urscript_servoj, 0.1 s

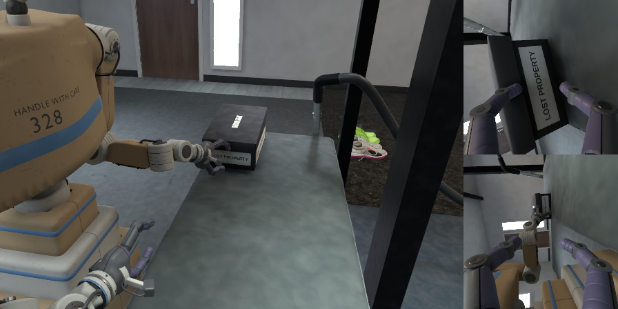R joints 52 57 -103 106 12 31 -132, 314 -97 240, 15 98 -10, -10 -9 -99, 54, tips 0 -35 146, 0 35 146. L joints -1 -10 -7 105 69 -19 -12, 369 452 164, 45 78 -44, -22 -38 -90, 54, tips 0 36 146, 0 -35 147. Torso joints 290. Camera 574 -642 719, -15 89 -44, 99 17 2
servoj([0.9116, 0.9955, -1.7950, 1.8530, 0.2179, 0.5413, -2.3022]) # right
rq_move(145) # right
set_thumb([0.000, -0.035, 0.146]) # right
set_index([0.000, 0.035, 0.146]) # right
servoj([-0.0252, -0.1778, -0.1168, 1.8352, 1.2074, -0.3297, -0.2158]) # left
rq_move(145) # left
set_thumb([0.000, 0.036, 0.146]) # left
set_index([0.000, -0.035, 0.147]) # left
set_torso([0.290])

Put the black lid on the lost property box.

rq_move(146) # right
set_thumb([0.000, -0.036, 0.146]) # right
set_index([0.000, 0.036, 0.146]) # right
servoj([-0.0227, -0.1574, -0.0932, 1.8434, 1.1937, -0.3683, -0.2177]) # left
rq_move(146) # left
